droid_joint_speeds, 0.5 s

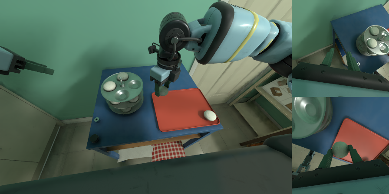R joints 130 32 -90 109 -81 92 -142, 466 -112 949, 0 0 -100, 62 -78 0, 50. L joints 133 72 -86 110 98 -67 2, 549 318 1030, 48 -36 -80, -60 -80 -1, 40. Torso joints 357. Base. Camera 205 -10 1250, 60 -8 -79, -13 -99 0

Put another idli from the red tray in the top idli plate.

[0.09, -0.68, 0.10, -0.55, 0.09, 0.10, 0.00, 0.58, 0.00, 0.00, 0.00, 0.00, 0.00, 0.00, 0.00, 0.64, -0.001, 0.000, 0.000, 0.000]
